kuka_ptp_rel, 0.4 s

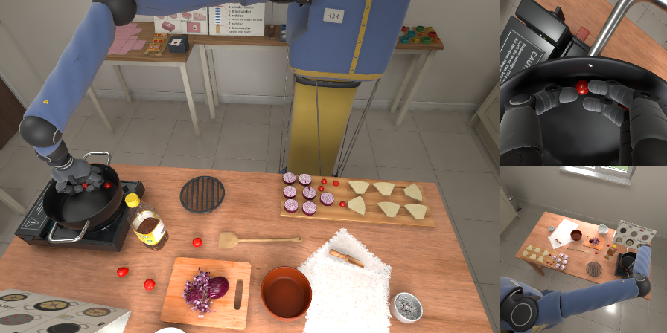R joints 99 59 -133 58 -71 14 -36, 714 -873 114, -15 -14 -98, -59 80 -3, 11, tips 0 -21 159, 15 16 160, -15 10 158. Torso joints 905. Base. Camera 1222 -150 970, -63 -13 -77, -17 98 -3

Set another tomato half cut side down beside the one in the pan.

PTP_REL {A1 0.58, A2 0.31, A3 0.03, A4 0.54, A5 -0.42, A6 -0.32, A7 0.03}
GRIP(18.6)
SET_thumb({thumb_x 0.0, thumb_y -7.3, thumb_z 1.7})
SET_index({index_x 0.0, index_y 9.3, index_z 2.8})
SET_middle({middle_x 0.0, middle_y 2.7, middle_z -1.4})
